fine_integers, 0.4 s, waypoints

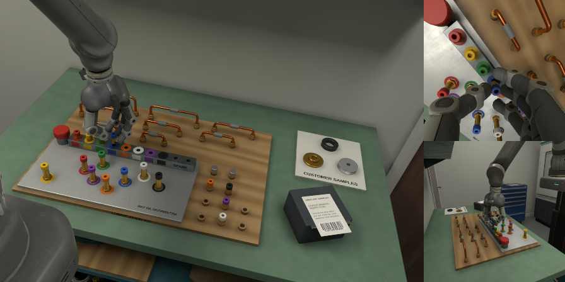R 575 77 94, 6 -4 -100, 82 -57 7, 12, tips 0 -16 175, 30 6 177, 0 19 178, -30 9 177. Base. Camera -120 -318 758, 75 13 -65, 25 -96 9
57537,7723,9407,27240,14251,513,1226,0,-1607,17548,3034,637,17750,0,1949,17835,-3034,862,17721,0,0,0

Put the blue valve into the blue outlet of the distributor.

57397,7897,8825,26782,14009,857,0,0,-1341,17428,3034,626,17753,0,1524,17716,-3034,784,17729,90,1,-1
